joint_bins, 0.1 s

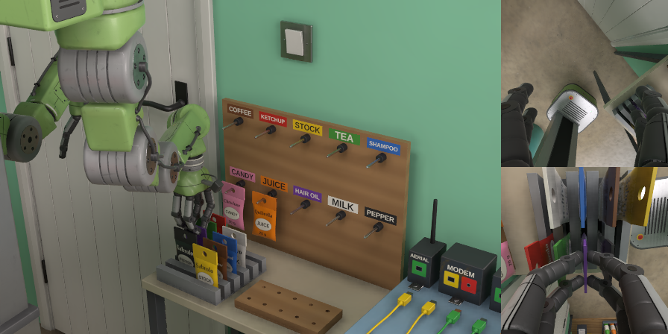R joints -23 13 35 43 144 110 -6, 534 -2 121, 0 0 -100, -99 11 0, 1, tips 18 -7 148, 18 10 147, -18 9 147, -18 -8 147. L joints 10 1 48 69 105 165 -136, 516 275 266, 0 0 -100, 63 -78 0, 126, tips 18 74 147, 18 -74 147, -18 -74 147, -18 74 147. Torso joints 791. Base. Camera -792 -1027 1011, 76 50 -41, 54 -84 -3

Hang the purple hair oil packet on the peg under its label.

128 126 131 129 126 132 126 0 128 131 127 128 124 126 128 125 127 128 132 127 128 128 128 128 128 128 128 255 128 128 128 128 128 128 128 128 128 128 128 128 128 128 128 128
